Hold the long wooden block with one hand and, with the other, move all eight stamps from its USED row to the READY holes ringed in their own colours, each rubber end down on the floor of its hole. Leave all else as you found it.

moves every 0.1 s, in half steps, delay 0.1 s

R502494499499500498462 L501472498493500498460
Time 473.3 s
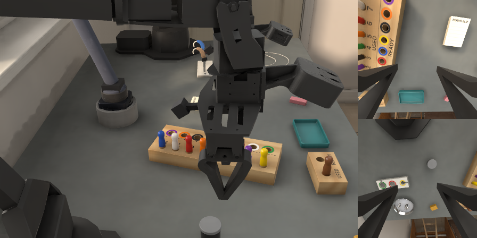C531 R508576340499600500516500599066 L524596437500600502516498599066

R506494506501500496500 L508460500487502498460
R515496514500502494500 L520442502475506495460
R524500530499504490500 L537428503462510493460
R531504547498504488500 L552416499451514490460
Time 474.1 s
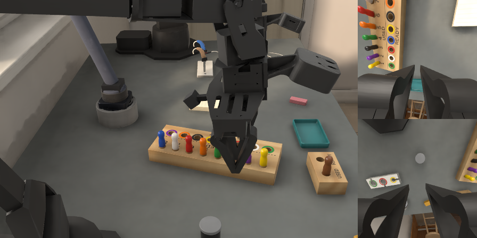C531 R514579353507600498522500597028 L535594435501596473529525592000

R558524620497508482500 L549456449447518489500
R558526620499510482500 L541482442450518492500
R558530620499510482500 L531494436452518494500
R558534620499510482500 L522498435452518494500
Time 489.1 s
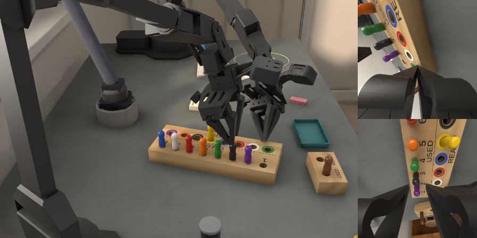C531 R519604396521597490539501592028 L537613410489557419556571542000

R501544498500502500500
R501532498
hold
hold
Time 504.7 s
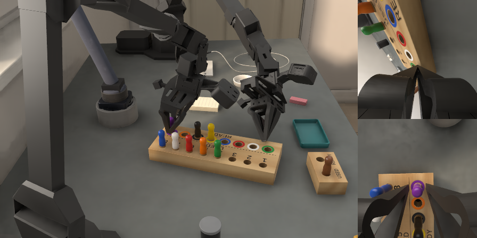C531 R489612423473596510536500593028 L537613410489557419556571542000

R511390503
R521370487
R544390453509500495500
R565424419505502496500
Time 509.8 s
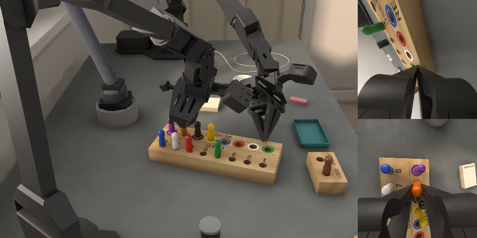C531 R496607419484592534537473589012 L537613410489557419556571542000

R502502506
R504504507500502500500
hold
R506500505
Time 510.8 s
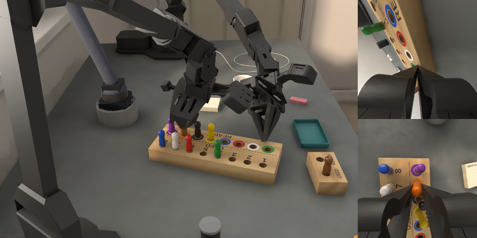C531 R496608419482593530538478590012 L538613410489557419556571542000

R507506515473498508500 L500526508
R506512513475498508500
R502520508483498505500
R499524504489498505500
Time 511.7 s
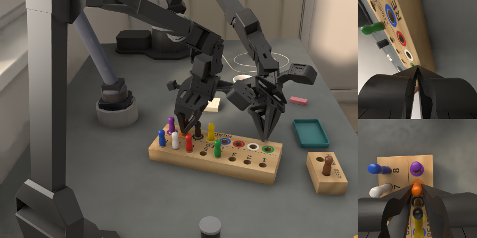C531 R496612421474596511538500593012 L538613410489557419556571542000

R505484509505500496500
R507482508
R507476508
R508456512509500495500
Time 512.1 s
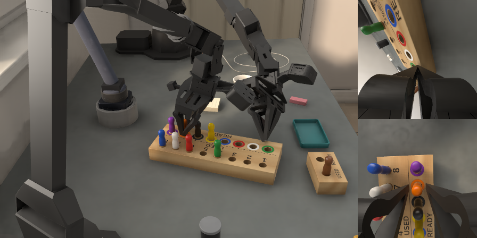C531 R496612421474596511538500593028 L538613410489557419556571542000

R508432514510500493500 L500522508
R508416512 L501494504501502498500
R507404508510500493500 L501460498497502497500
R504404505 L502426493492502494500
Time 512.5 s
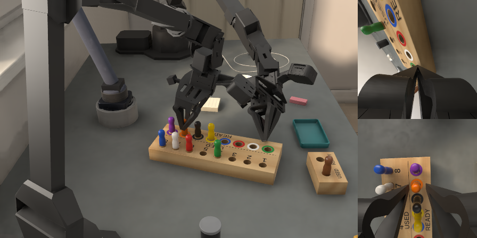C531 R496607421474596511538499593028 L538613410489557419556571543000

R498408499 L500398492486502494500
R473416479507500496500 L479394500486504496500
R445430458506502498500 L455398512489508497500
R430468448 L430418525493510498500
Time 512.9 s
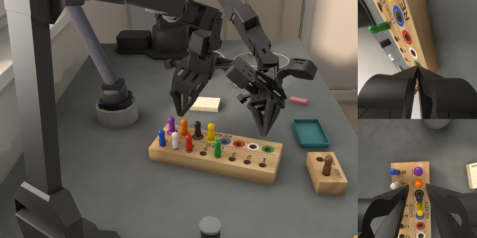C531 R495598419474596512538499593028 L537609411489557419557571542000

R430510450504504501500 L415436530495512497500
R452548467502504501500 L409442532495512497500
R474566483501504502500 L409444532494512495500
R490558495 L409444532494512495500
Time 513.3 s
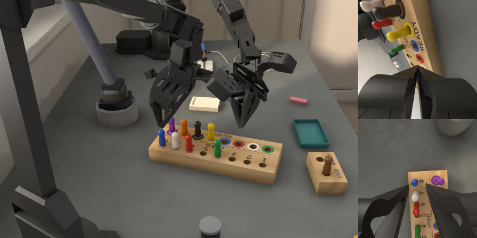C531 R485603412473596511540500592028 L523607417482559421559570540000

R496552499 L407446530494514495500
R496540501500500500500 L405448531495514497500
R496530501 L404450529495514497500
R496518501 L404454529495514497500
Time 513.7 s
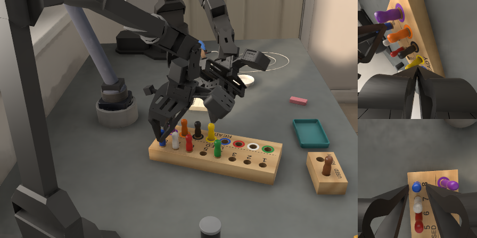C531 R484610411473596511540501592028 L508607423477561424562569537000

L406456529495514497500
L408460526495514497500
R499502502 L415466522495512497500
L432490517499510498500
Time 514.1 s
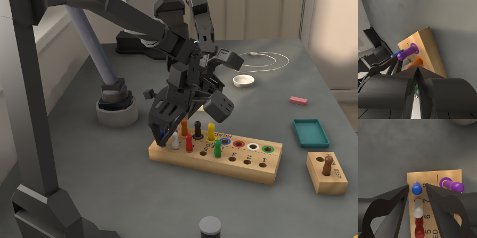C531 R484611411473596511540501592028 L494608428471563428565568534000

L451514511502506499500
L470518505
L486522502499502498500
L494530508503504495500
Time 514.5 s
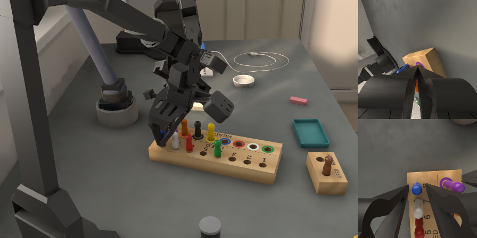C531 R484611411473596511540501592028 L489610429469563429566568532000

L498532513506506492500
L500524513
L499520511
L499520511505504494500
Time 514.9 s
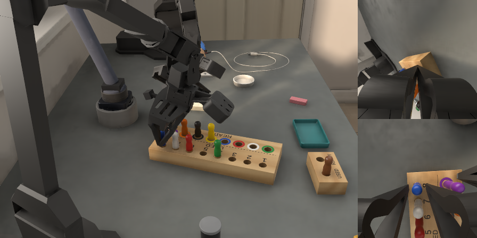C531 R484611411473596511540501592028 L488613430470565430568566532000

hold
hold
R499500502502500499472
hold
hold
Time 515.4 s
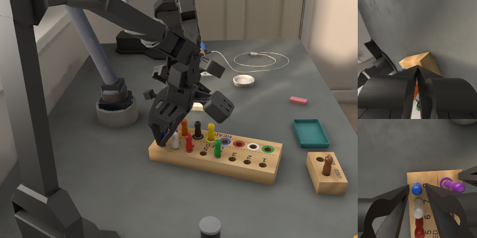C531 R484611411473596511540501592022 L488613430470565430568566531000

hold
R499496502
R504486507503500497500
R508474512507500496500
R508460514509500495500
R508444514
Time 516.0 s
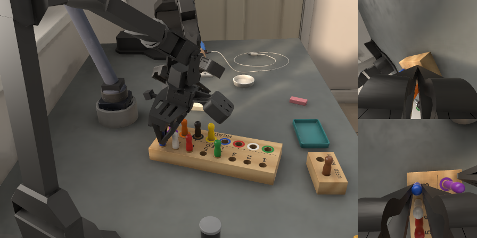C531 R484611411473596511540501592012 L488613430470565430569566531000

R508424512
R507404510510500493500
R516382510514498492500
R530370508518498490500
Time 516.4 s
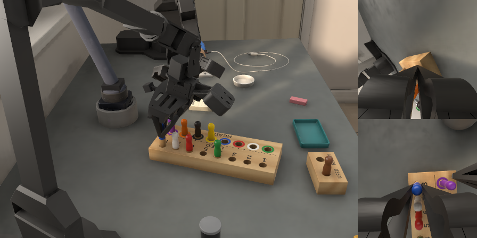C531 R484606412472595511540501592012 L488613430470565430569566531000

R567388507524500489500
R606418505529502487500
R638450506535504485500
R650478504537504483500
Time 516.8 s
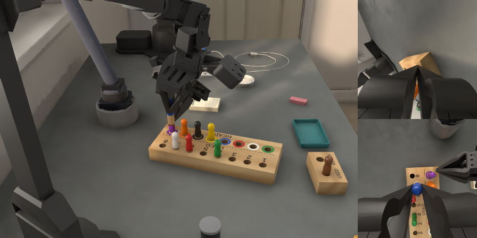C531 R491593412475595518538492592012 L488613430470565430569566531000

R639516504533506486500
R617546500529506487500
R580558501520508492500
R546560501513506494500
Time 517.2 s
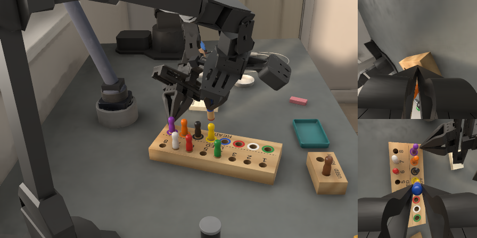C531 R514594412484592537538471588012 L488613430470565430569566531000

R519552500
R509540501
R503528497500500500500
R501520496498500501500
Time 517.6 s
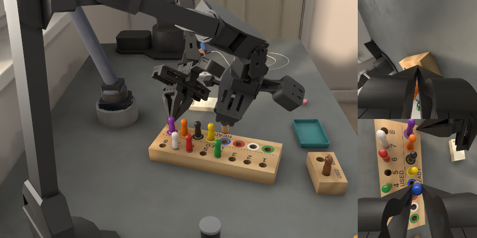C531 R517602412486591540539468587012 L488613430470565430569566531000

hold
R501506496498500501500
R501502498
hold
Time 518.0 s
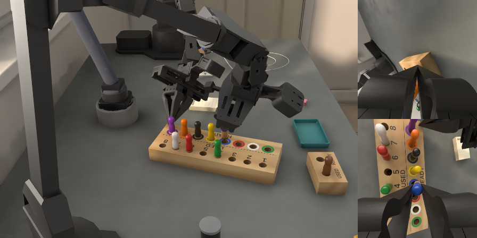C531 R517604412485591539539469587012 L488613430470565430569566531000

hold
R502500499500498500500
R504504499498498499500
R504506499
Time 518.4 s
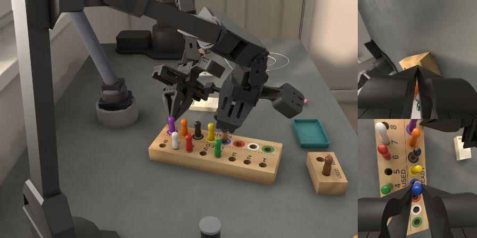C531 R517605411485591538539470587012 L488613430470565430569566531000

R504506499498498501500
R504504499498498499500
R503502497
R502498501500498500500
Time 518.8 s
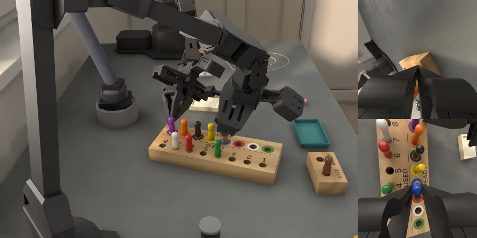C531 R517606411484592536538472588012 L488613430470565430569566531000

R501500504501500502500
R503502503
R505502503
hold
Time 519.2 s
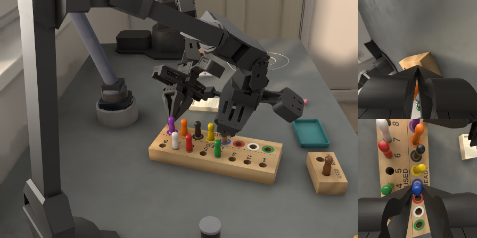C531 R517607411483592536538472588012 L488613430470565430569566531000

R505500503
R505500503501500498500
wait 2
R507496508492500500500
R508492512483498505500
R509496516473498508500
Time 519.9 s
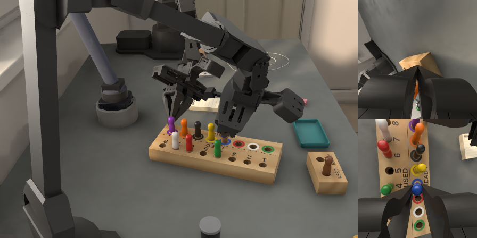C531 R517607411483592536538473588012 L488613430470565430569566531000

R509500516471498509500
R508506514473498508500
R506512513475498508500
R502520508483498505500
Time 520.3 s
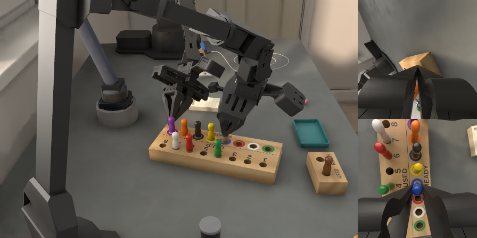C531 R517608412477595521539489591012 L488613430470565430569566531000

R499524504490498503500
R499518502496498501500
hold
hold
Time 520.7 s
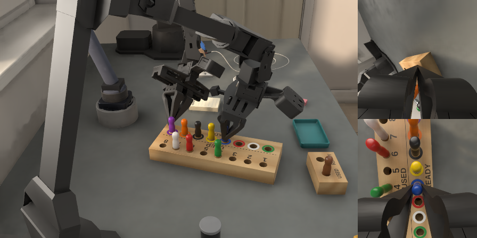C531 R517611412474596514539497592012 L488613430470565430569566531000

R504492505501500498516
R506482506505500496500
R506480506
R509474508505500494500
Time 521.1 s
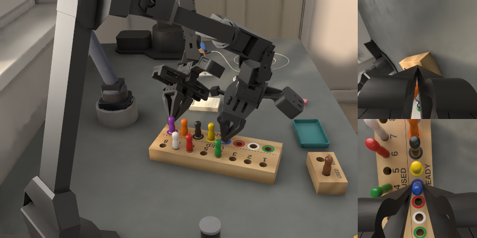C531 R517611412474596514539497592022 L488613430470565430569566531000

R509452508506500494500
R509426508508500491500
R499396504508502491500
R483376499508506491500
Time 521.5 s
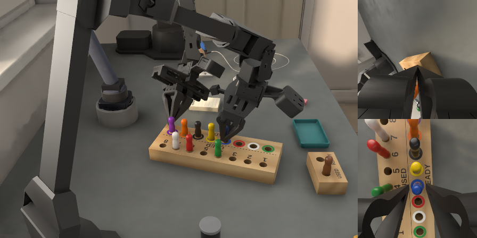C531 R517610413473595514539498592028 L488613430470565430569566531000

R448386487505514494500
R413414476503522497500
R394458469501526498500
R399498470502524499500
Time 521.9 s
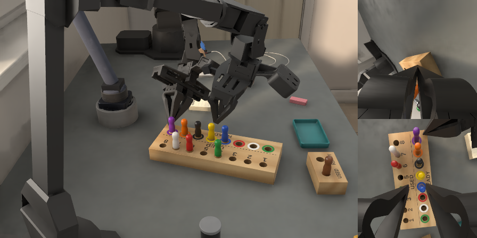C531 R511598411475596515545498589028 L488613430470565430569566531000

R428536478502518499500
R460562487500510500500
R484562495
R496552501
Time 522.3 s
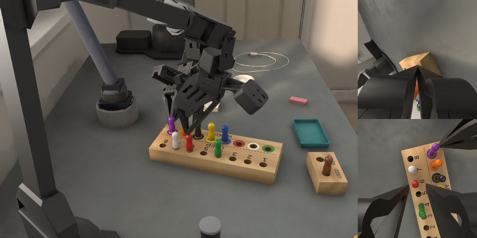C531 R499603406475595516554501584028 L488613430470565430569566531000

R499544502500502500500
R499532502
R499520502
hold
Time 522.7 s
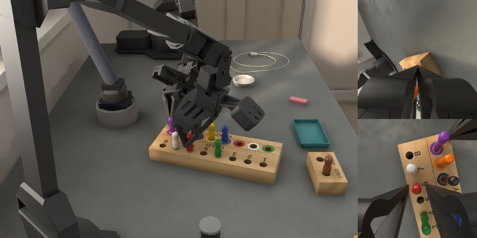C531 R498611406475596516555501583028 L488613430470565430569566531000

hold
hold
R499500502500500500472
hold
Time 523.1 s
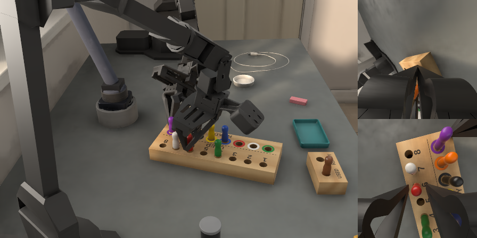C531 R498611406475596516556500583028 L488613430470565430569566531000

hold
hold
hold
hold
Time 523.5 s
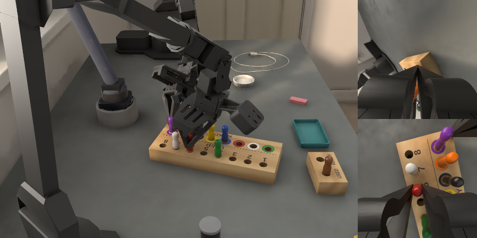C531 R498612406475596516555501583013 L488613430470565430569566531000

R501498502502498499500
R506486506505500496500
R512472511508500493500
R512458511
R512442511508500491500
R509422510
R513406509510500491500
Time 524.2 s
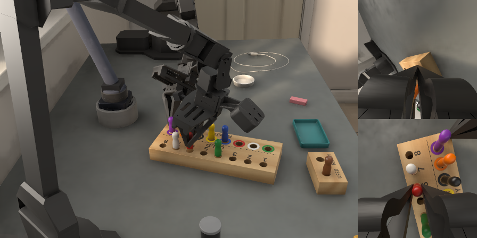C531 R498609406475596516555501583013 L488613430470565430569566531000

R533388511519500486500
R558382514528500481500
R597400516535502477500
R623432519537504476500
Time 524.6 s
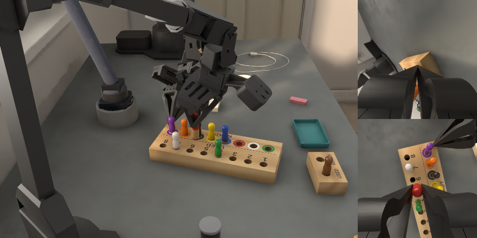C531 R505596408480595524554491583013 L488613430470565430569566531000

R627474518535504477500
R615516513530506481500
R580544509521506487500
R550550508514506492500
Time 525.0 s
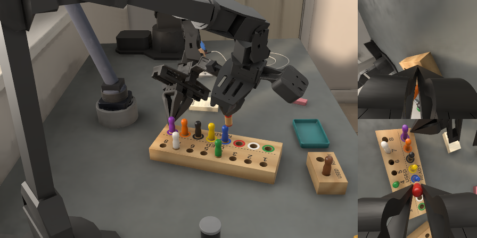C531 R520595409489592537553474580013 L488613430470565430569566531000

R525546505
R509538501
R501528498500500500500
R498520494498498501500
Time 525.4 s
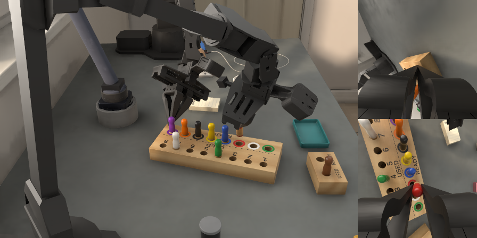C531 R524603409492591541554469578013 L488613430470565430569566531000

hold
hold
hold
hold
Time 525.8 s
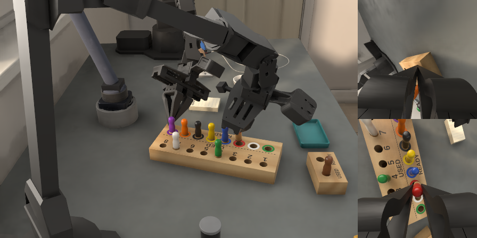C531 R523604409491591540554470579013 L488613430470565430569566531000

R506502498499500498500
R508506500
R508508500
R506508500498498499500
R505506496
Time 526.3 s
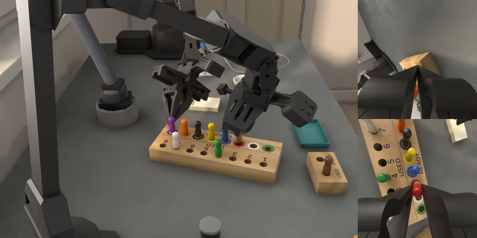C531 R524605409491591540554471579013 L488613430470565430569566531000

R505502496497498497500
R502498501500498500500
R501498504501500502500
R502500506
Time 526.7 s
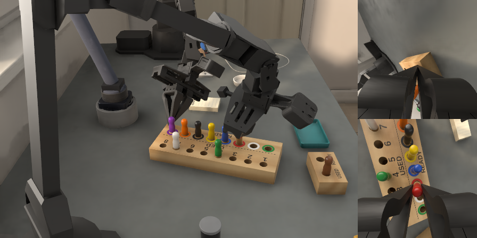C531 R524607408490592538553472580013 L488613430470565430569565531000

R506502505
hold
R506498505501500498500
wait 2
R509494508492500502500
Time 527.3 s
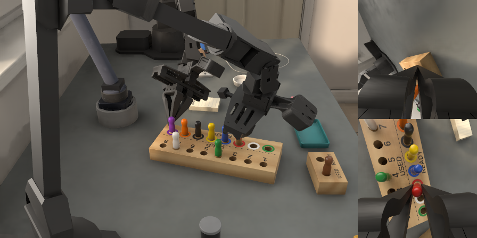C531 R524607408490592538553473580013 L488613430470565430569565531000

R510494512481498508500
R508496514474498512500
R508500514472496513500
R508504514474496510500
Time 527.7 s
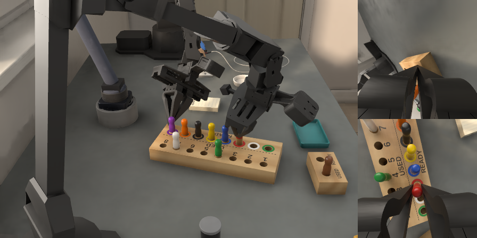C531 R524607409485594529555483582013 L488613430470565430569565531000

R508510512476496509500
R503518510483498507500
R499524504491500505500
R499518502497500503500
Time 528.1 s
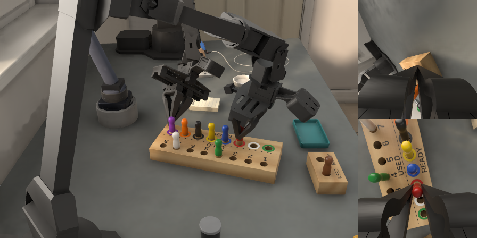C531 R524610410478596517554497584013 L488613430470565430569565531000

hold
R501504504
hold
R501502504500500500515
R504492505501500498500
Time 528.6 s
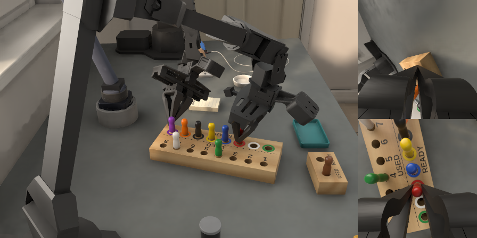C531 R524612410478596516554498584013 L488613430470565430569565531000

R508480506505500494500
R509474508
R511470507
R511446509508500491500
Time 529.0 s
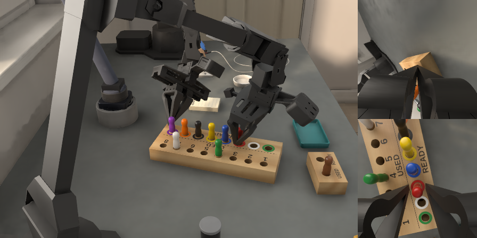C531 R524612410477596516554499584028 L488613430470565430569565531000

R513418509
R507386508507500489500
R495366504507500489500
R454382501506500492500
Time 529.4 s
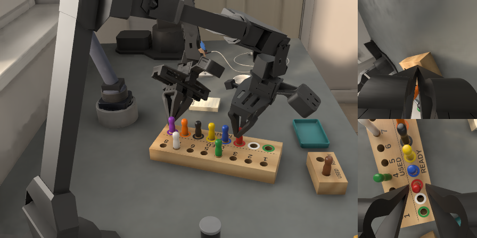C531 R524606410477596516554499584028 L488613430470565430569565531000

R412414500505498496500
R379446499506498498500
R361472496504498501500
R363490498
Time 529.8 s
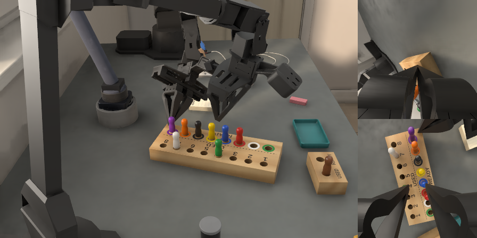C531 R512597410476596516554499584028 L488613430470565430569565531000

R372508499506500498500
R406536499504500499500
R441558499501500502500
R473560500
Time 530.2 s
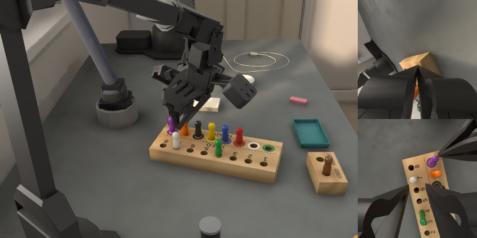C531 R493603409475596515554501584028 L488613430470565430569565531000

R490552501500502500500
R494544502
R496532501
R498520501
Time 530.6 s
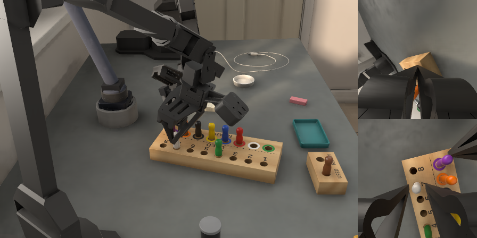C531 R491610409475596515555501584028 L488613430470565430569565531000

R499510502
hold
hold
R499500502502500499472
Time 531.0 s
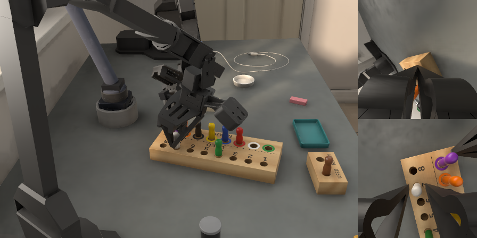C531 R491611409475596515555501584028 L488613430470565430569565531000

hold
hold
hold
R501498502
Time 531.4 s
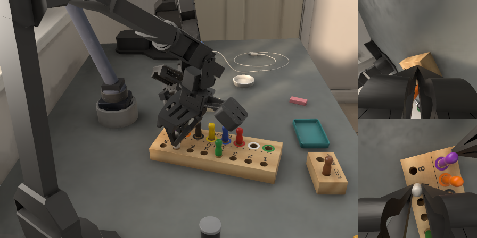C531 R491611409475596515555501584013 L488613430470565430569565531000

R504486507505500496500
R510472512506500494500
R510458512508500493500
R510442512
R509422510
R513408509510498491500
R535400506515500489500
